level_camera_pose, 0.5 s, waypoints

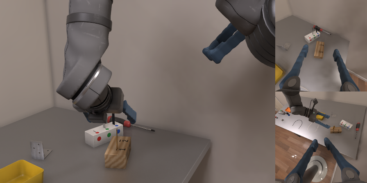R 169 87 605, -70 71 -4, -5 0 100, 24. L -69 257 661, 9 57 81, 99 0 -11, 96. Camera 431, 0 28 96, 100 0 0
R542522401430571496495500600024 L483564415509557581599500489096

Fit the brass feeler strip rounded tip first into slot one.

done
